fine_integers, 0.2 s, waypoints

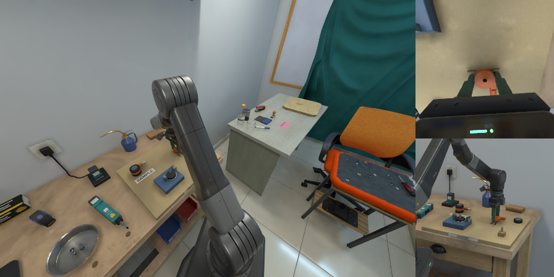R 443 434 51, 0 0 -100, 34 94 0, 47. Base. Camera -88 32 658, 73 26 -63, 34 -94 0
44289,43401,5077,-5483,-30932,-10,4688,0,0,0

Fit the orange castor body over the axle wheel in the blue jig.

43481,43070,8474,-5484,-30933,-12,3527,9,1,-1
